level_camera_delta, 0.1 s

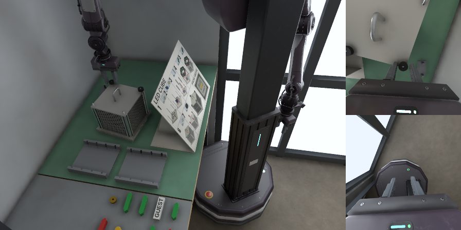R 492 1132 948, 0 100 0, 38 0 -93, 40. L -336 735 941, 0 100 0, -98 0 20, 33. Base. Camera 1724, -6 72 69, 100 8 0

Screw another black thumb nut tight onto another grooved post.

R500500501500500500500 L500500500500445500500 B500500500
